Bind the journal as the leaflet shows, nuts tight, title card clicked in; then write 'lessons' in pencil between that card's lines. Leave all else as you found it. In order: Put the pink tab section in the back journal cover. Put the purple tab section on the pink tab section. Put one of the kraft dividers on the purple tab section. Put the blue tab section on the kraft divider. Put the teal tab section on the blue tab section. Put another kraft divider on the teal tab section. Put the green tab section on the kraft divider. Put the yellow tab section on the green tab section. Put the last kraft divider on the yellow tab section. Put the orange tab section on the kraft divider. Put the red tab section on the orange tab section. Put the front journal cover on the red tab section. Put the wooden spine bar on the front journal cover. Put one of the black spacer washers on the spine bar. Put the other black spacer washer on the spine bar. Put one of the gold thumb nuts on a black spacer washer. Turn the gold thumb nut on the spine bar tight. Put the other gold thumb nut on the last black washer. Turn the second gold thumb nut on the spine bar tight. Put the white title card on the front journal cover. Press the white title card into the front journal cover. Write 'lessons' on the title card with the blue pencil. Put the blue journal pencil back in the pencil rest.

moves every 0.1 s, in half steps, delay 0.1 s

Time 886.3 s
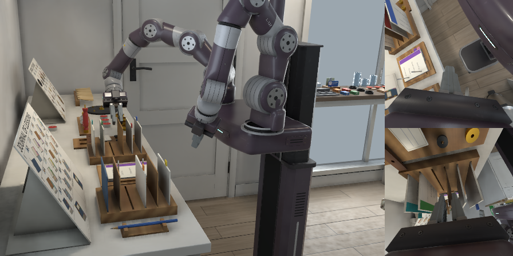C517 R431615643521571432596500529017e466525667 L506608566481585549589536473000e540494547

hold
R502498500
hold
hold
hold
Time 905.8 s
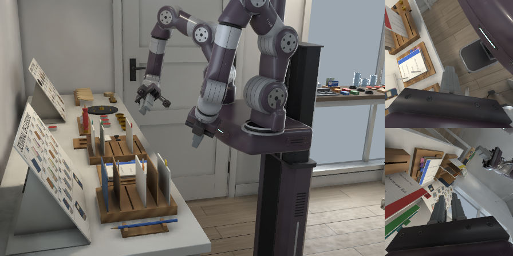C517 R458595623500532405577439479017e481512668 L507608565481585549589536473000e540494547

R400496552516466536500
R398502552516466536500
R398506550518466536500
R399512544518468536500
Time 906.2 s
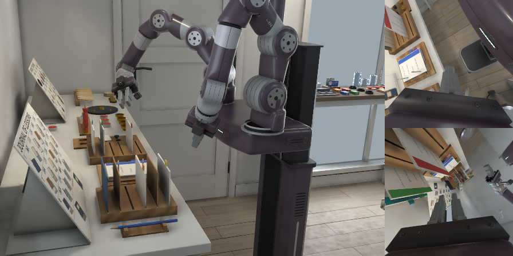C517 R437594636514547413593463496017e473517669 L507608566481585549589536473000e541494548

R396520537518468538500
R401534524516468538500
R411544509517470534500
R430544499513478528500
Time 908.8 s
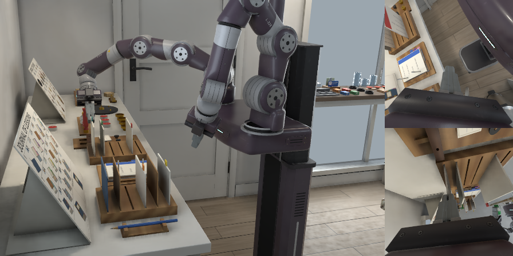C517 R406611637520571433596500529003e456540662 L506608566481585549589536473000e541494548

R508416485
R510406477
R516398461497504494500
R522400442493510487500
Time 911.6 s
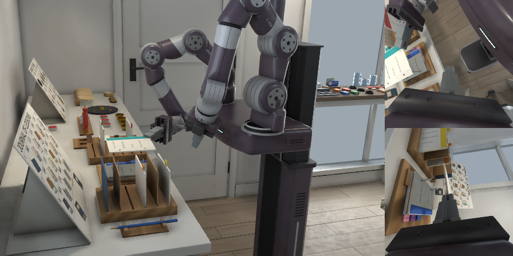C517 R465613590453505412502400494003e466548639 L507608565481585549589536473000e541494547

R491524505
hold
hold
hold
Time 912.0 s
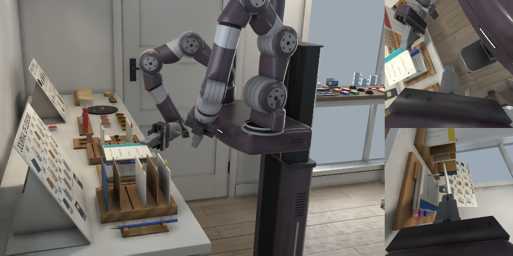C517 R463619591453505412502400493003e464553641 L507608565481585549589536473000e540494547

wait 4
R504500502
R508500505498500500500
R508500505
R506502503
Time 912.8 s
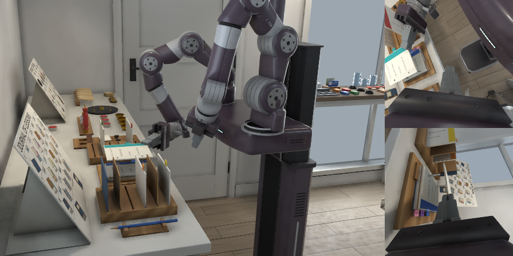C517 R463619592453505412502400493003e464553642 L507608565481585549589536473000e540494547

R504506500
R502508500
R502508500
R502508500
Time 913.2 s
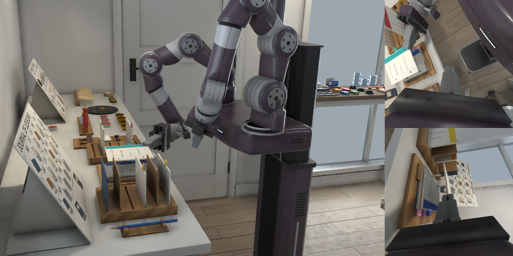C517 R464621592453505412502400494003e464555642 L507608565481585549589536473000e540494547

R502508500
R502506500
hold
hold
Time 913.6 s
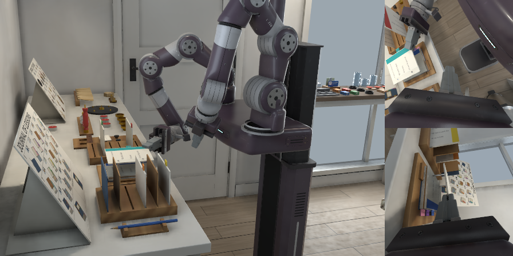C517 R464623592453505412502400494003e464557642 L507608565481585549589536473000e540494547

hold
R502506500504500500500
R502514500508500503500
R502516500510500503500
R502520498516500504500
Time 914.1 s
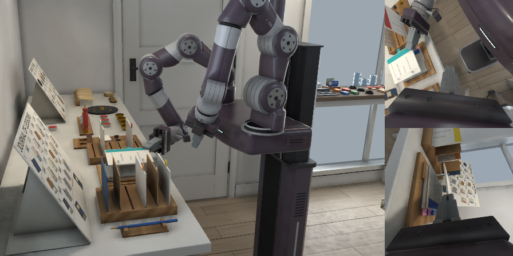C517 R464624592453506412503400492003e464558642 L507608565481585549589536473000e540494547

R502518498516498504500
R502516498514500503514
R502510500508500503500
hold
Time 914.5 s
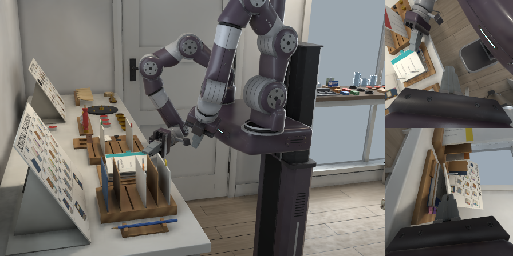C517 R464628592452514413505402481015e464557640 L507608565481585549589536473000e540494547

hold
R502498500
hold
R504498502
R510498517500496500500
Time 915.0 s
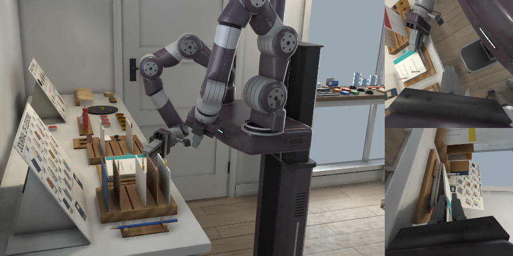C517 R464629592452515413505402480017e464557640 L507608565481585549589536473000e540494547

R521496532500492500500
R528490539502488504500
R533480532503484508500
R534458498510478521500
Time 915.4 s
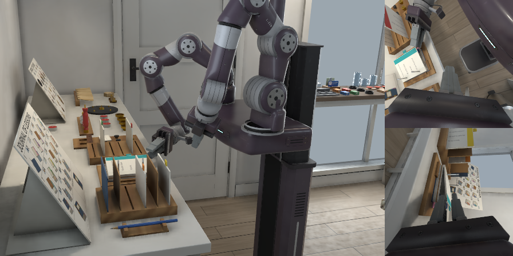C517 R468628597457515411507402480017e465557652 L507608565481585549589536473000e540494547

R532436463515472532500
R530424441520466540500
R527424432520462544500
R515432433520460544500
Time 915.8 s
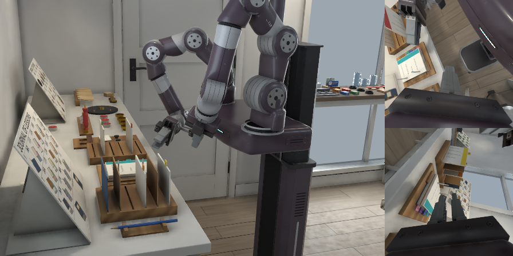C517 R474616592471518406532409473017e468541648 L507608566481585549589536473000e540494547

R505440436520460544500
R494450439520458544500
R486458440520458544500
R478466439520458542500
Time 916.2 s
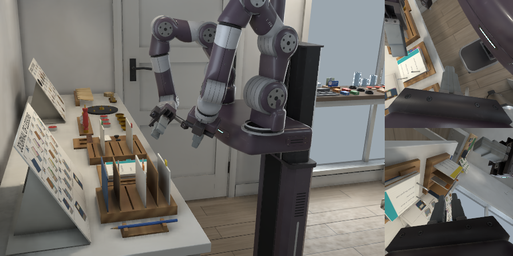C517 R475604578492527404566429475017e478519634 L507608565481585549589536473000e540494547

R476472441522458542500
R478480445522460542500
R481486448520460542500
R487500450520460542500
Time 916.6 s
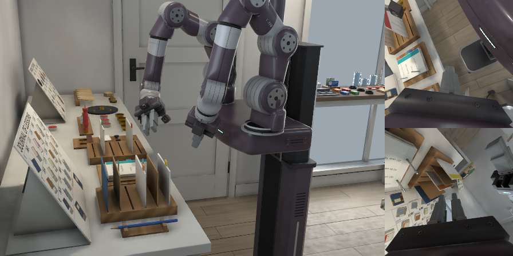C517 R469598566510543410590457490017e485508627 L507608565481585549589536473000e540494548

R495512455522460540500
R502526460520462540500
R508534465518466538500
R509532473515472530500
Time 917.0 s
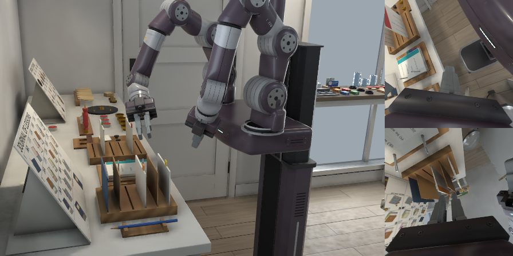C517 R467601555520561423598485514017e487507620 L507608565481585549589536473000e540494548

R508522483512480521500
R505510492507490513500
R502502500
hold
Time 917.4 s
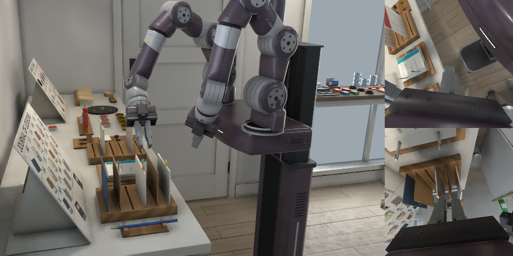C517 R468606551520571433596500529017e488508615 L507608565481585549589536473000e540494548

hold
hold
R505508492
R508520483
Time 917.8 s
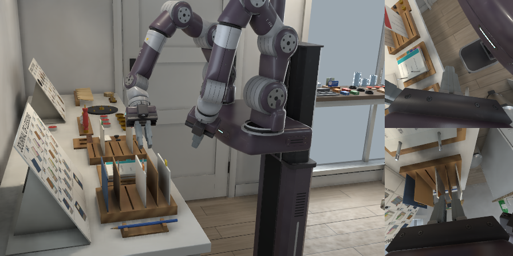C517 R468606551520571432596500528017e488508615 L507608565481585549589536473000e540494547

R511528475
R511530473
R511526473
R510522479
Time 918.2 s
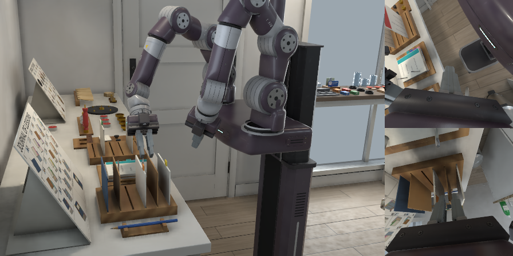C517 R470613545520571433596500529017e487513610 L507608565481585549589536473000e540494548

R507512489
R502502498500500500483
hold
hold
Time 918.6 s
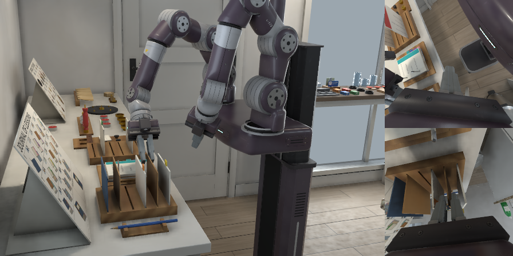C517 R471615542521571433596500529002e487516607 L507608565481585549589536473000e540494547

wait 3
R502496502
R502478502
R502456502
R502438502
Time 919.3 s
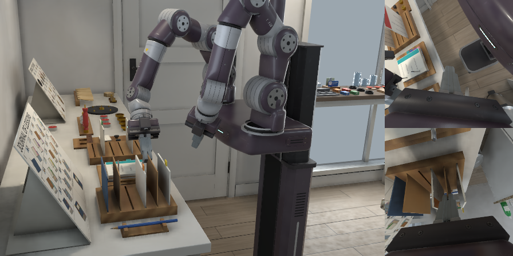C517 R471614543521571433596500529002e488514608 L507608565481585549589536473000e540494547

R502426502
R502410504498500500500
R499398510496502496500
R492394523490514481500
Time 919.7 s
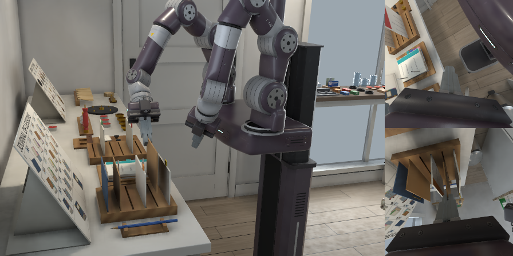C517 R471598543520571432596500528002e493505613 L507608565481585549589536473000e540494547

R484402539483526468500
R481422548478534460500
R481446550476536455500
R485470549477538453500
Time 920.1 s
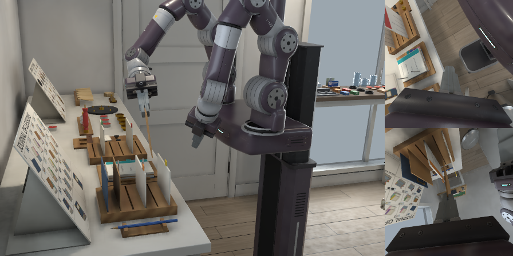C517 R468579550520559422598484512002e498496624 L507608565481585549589536473000e540494547

R489488547477538453500
R493506548475538453500
R497516546475538453500
R499526546477540453500
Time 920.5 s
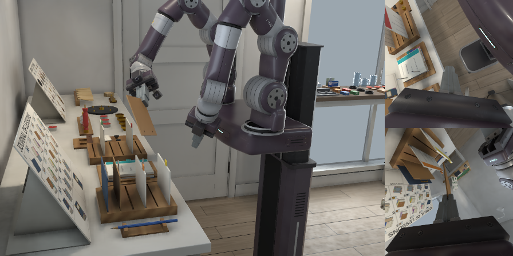C517 R466575560512538408587452492002e495497631 L507608565481585549589536473000e540494547

R501532546477540453500
R503538545476538455500
R505542545476538455500
R505548547476538455500
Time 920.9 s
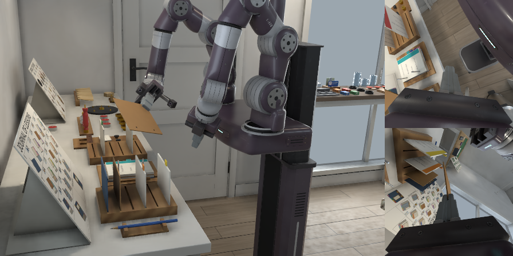C517 R466582570494519402561423481002e487505633 L507608565481585549589536473000e540494547

R503552547478538456500
R503556547478536458500
R503558547480534460500
R500556542481530466500
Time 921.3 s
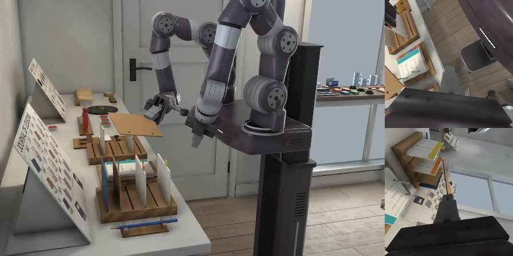C517 R467593580471508405528405484002e475521634 L507608565481585549589536473000e541494547

R498552534487524474500
R497550528490516481500
R496548522493510487500
R494548517497506492500
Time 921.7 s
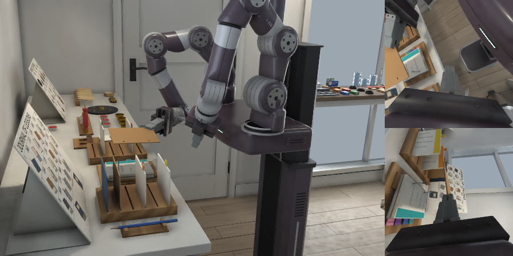C517 R466605588455505411506401492002e468538636 L507608565481585549589536473000e541494547

R490548515
R491546513
R493542511
R497524508
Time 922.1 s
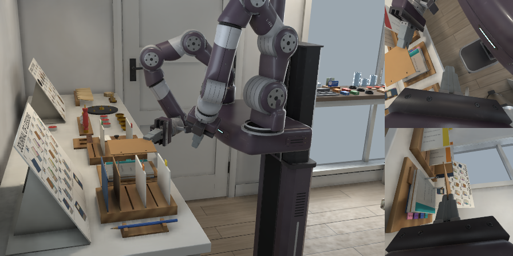C517 R465616591453505412502400494002e465550641 L507608565481585549589536473000e541494547

R500508502
hold
hold
hold
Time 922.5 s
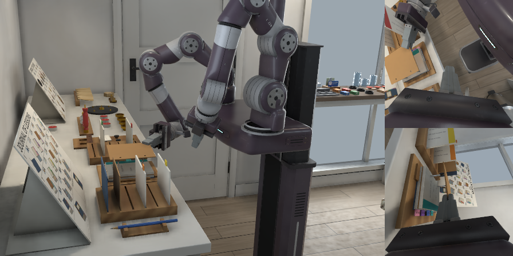C517 R464619592453505412502400493002e464553642 L507608565481585549589536473000e540494547

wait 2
R500498500
R496500500498500500500
R494500497
R494500497498500498500
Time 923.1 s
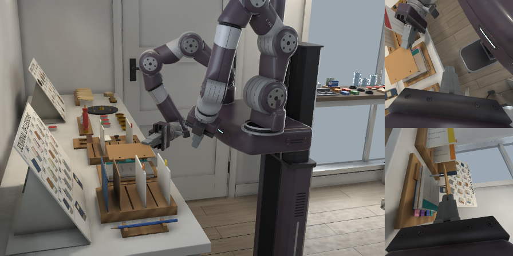C517 R463619592453505412502400494002e464553642 L507608565481585549589536473000e540494547

R496502498
R500506500
R502508500
R502508500
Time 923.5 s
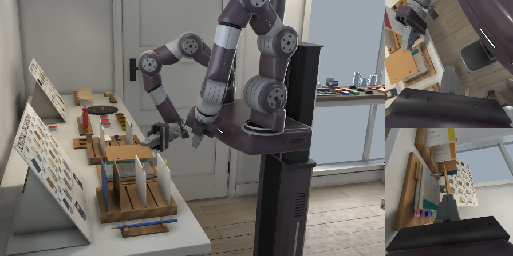C517 R462620591453505412501400494002e464554641 L507608565481585549589536473000e540494547

R502508500
R502508500
R502506500
hold
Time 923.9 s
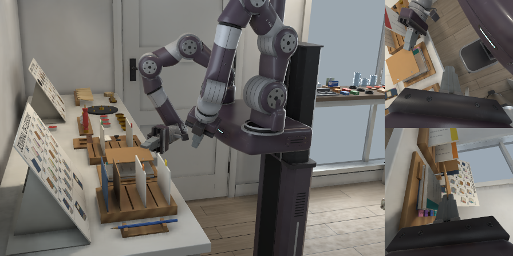C517 R462622591453505412501400494002e463556641 L507608565481585549589536473000e540494547

R502500502
hold
hold
R502506498504500500500
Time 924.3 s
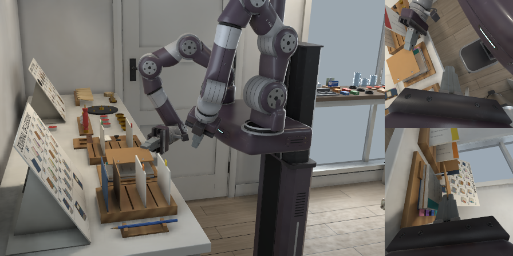C517 R462623592453505412501400494002e463556642 L507608565481585549589536473000e540494547

R502512498508500503500
R502514498510500503500
R502514500514500503500
R502514498514500505500
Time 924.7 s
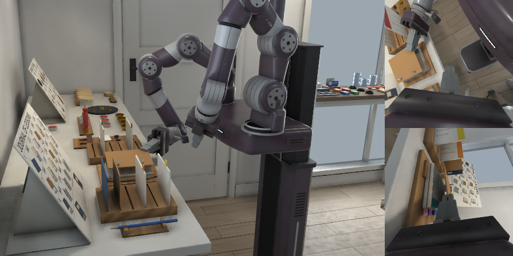C517 R462625591453509412502401488002e463557641 L507608565481585549589536473000e540494547

R502512498512500505515
R502506500508500503500
hold
hold
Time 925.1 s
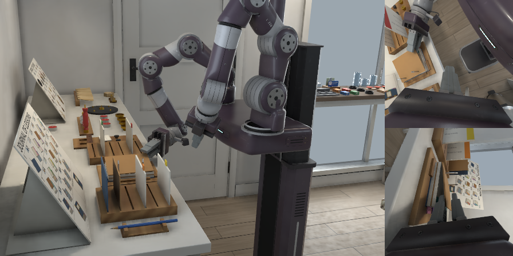C517 R463628591453514413505402481017e464556640 L507608565481585549589536473000e540494547

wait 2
R502500502500498500500
R512498517500496500500
R522496537500492500500
R527488547502488504500
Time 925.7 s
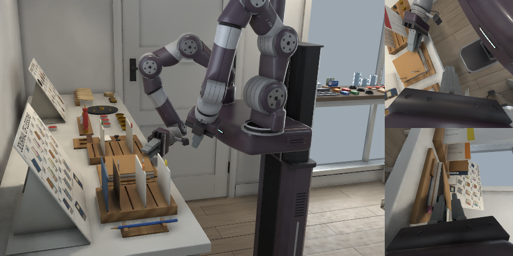C517 R463628592454515412505402481017e464556643 L507608565481585549589536473000e540494547

R525476551503484508500
R521450546510476521500
R516424542515470534500
R510406541520464542500
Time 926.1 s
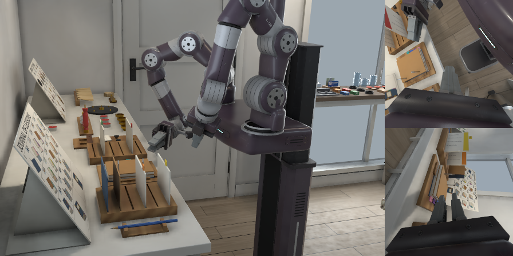C517 R468622603463515408514403479017e467549663 L507608566481585549589536473000e540494547

R506404543522460544500
R491412547521458546500
R475428552519456546500
R452444557521456546500
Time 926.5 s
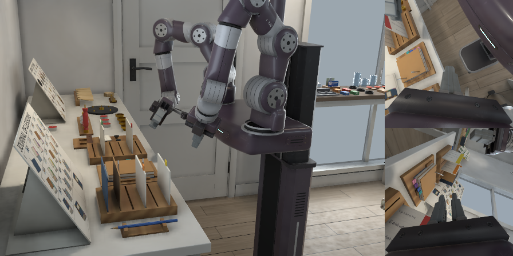C517 R469603613483522404550418472017e478522669 L507608565481585549589536473000e540494547

R435460562521456546500
R421476564520458544500
R409486567520458544500
R403496566520460542500
